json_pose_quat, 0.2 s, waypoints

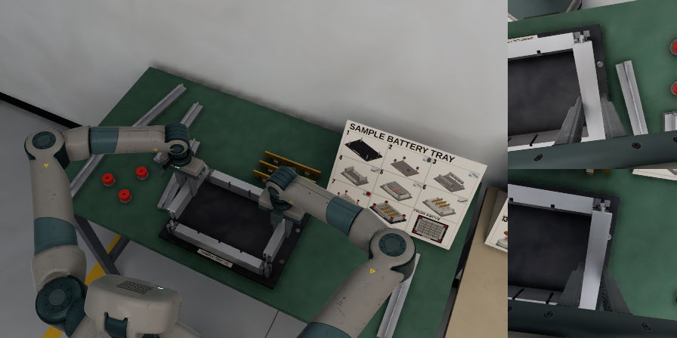R 593 -45 96, 0 0 -100, 0 -100 0, 28. L 593 284 104, -1 0 -100, 0 100 0, 28. Base. Camera -84 -341 1455, 51 28 -81, 45 -89 -3
{"right": {"position": [0.593, -0.045, 0.096], "rotation": [0.001, 1.000, -0.001, 0.002], "gripper": 0.028}, "left": {"position": [0.593, 0.284, 0.104], "rotation": [0.003, -0.001, -1.000, -0.001], "gripper": 0.028}, "base": [0.000, 0.000, 0.000]}

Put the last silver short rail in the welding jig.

{"right": {"position": [0.592, -0.045, 0.098], "gripper": 0.018}, "left": {"position": [0.592, 0.284, 0.098], "rotation": [0.002, -0.001, -1.000, -0.001], "gripper": 0.018}}
